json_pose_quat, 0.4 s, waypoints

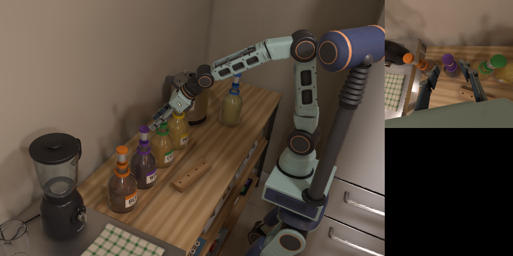R 566 194 349, 57 20 -80, 34 -94 0, 60. Base. Camera -101 1319 1219, 34 -75 -56, -88 -47 9
{"arm": {"position": [0.566, 0.194, 0.349], "rotation": [0.054, -0.933, -0.165, -0.314], "gripper": 0.060}, "base": [0.000, 0.000, 0.000]}

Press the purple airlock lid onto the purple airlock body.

{"arm": {"position": [0.494, 0.169, 0.376], "rotation": [0.036, -0.965, -0.169, -0.197]}}
